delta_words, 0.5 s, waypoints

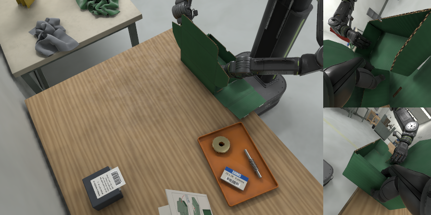R 109 1055 935, 3 100 -6, 53 -7 -84, 20, tips 13 30 103, 17 62 105, 3 63 104, -10 62 102, -23 68 92. L 190 1049 728, -26 95 -19, 52 -2 -85, 0, tips 25 -40 102, 17 -44 105, 4 -36 101, -10 -35 100, -23 -47 91. Base. Camera 1872, -5 87 49, 100 6 0

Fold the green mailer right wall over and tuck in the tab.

R left 2 up 2 away 2 tipnear 9 tipright 6 close 17t502522491i500485496m500494499r500496499l500499500 L away 1 tipaway 0t492471481i499522487m500503498r500500500l500500500
